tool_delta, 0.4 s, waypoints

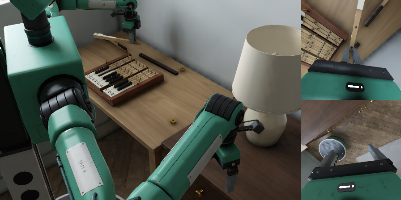R 141 765 666, 0 100 0, 33 0 -94, 110. L -140 927 1718, 1 100 1, 40 -1 92, 11. Base. Camera 1824, -3 61 79, 100 5 0

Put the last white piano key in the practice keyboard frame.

R500500500500500500500 L428405499501500420489 B500500500
